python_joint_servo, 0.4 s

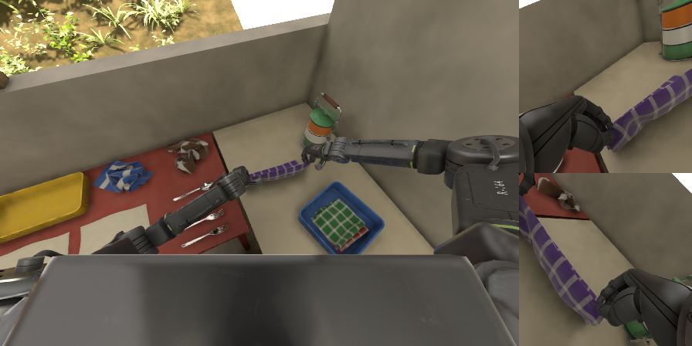R joints 74 46 -117 86 50 -18 39, 543 -209 904, 0 0 -100, 85 53 0, 0, tips 14 37 102, 19 47 105, 5 44 104, -8 36 47, -18 35 43. L joints 16 25 -54 107 -4 -71 78, 450 49 903, 6 -24 -97, -97 -23 0, 0, tips 15 -37 102, 20 -48 105, 6 -47 104, -9 -36 47, -18 -35 43. Torso joints 883. Base. Head 0 60. Camera 121 -1 1537, 50 0 -87, 0 -100 0
right.servo_j([1.292, 0.802, -2.036, 1.497, 0.875, -0.310, 0.683])
right.gripper.move(0.000)
right.move_thumb(0.014, 0.037, 0.102)
right.move_index(0.019, 0.047, 0.105)
right.move_middle(0.005, 0.044, 0.104)
right.move_ring(-0.008, 0.036, 0.047)
right.move_little(-0.018, 0.035, 0.043)
left.servo_j([0.274, 0.429, -0.940, 1.861, -0.075, -1.235, 1.362])
left.gripper.move(0.000)
left.move_thumb(0.015, -0.037, 0.102)
left.move_index(0.020, -0.048, 0.105)
left.move_middle(0.006, -0.047, 0.104)
left.move_ring(-0.009, -0.036, 0.047)
left.move_little(-0.018, -0.035, 0.043)
torso.move(0.883)
base.move(0.000, 0.000, 0.000)
head.move(0.000, 1.046)

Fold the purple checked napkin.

right.servo_j([1.153, 0.848, -1.928, 1.514, 0.704, -0.329, 0.774])
right.move_thumb(0.014, 0.048, 0.098)
right.move_index(0.018, 0.040, 0.102)
right.move_middle(0.005, 0.039, 0.101)
right.move_ring(-0.009, 0.036, 0.048)
left.servo_j([0.228, 0.402, -0.984, 1.827, -0.160, -1.228, 1.382])
left.move_thumb(0.015, -0.047, 0.098)
left.move_index(0.018, -0.040, 0.102)
left.move_middle(0.005, -0.042, 0.101)
left.move_ring(-0.009, -0.036, 0.048)
head.move(0.002, 1.046)
